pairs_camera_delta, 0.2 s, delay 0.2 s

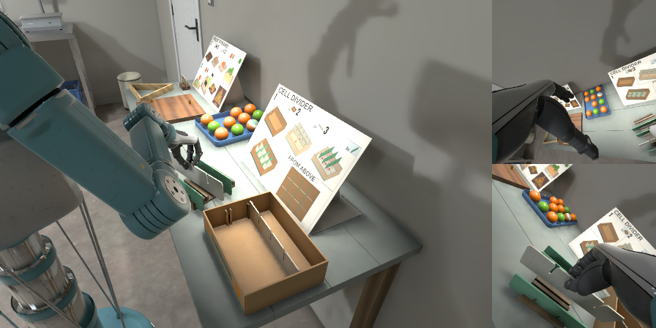R -171 0 904, 4 79 61, 72 -45 53, 0, tips 15 39 124, 21 52 126, 4 53 125. L -247 -458 722, 0 83 56, -58 46 -67, 96, tips 15 12 123, 21 -106 124, 4 -106 125. Base. Camera 623, 0 -83 -56

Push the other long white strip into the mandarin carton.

R: position x=+53 y=+9 z=-81 rotation rx=-0.4 ry=+4.6 rz=+2.7 thumb thumb_x=+1 thumb_y=+10 thumb_z=-3 index index_x=-1 index_y=-7 index_z=-3 middle middle_x=+0 middle_y=-2 middle_z=-1 | L: position x=+0 y=+0 z=+0 | base forward=+0 left=+0 turn_left=+0.0
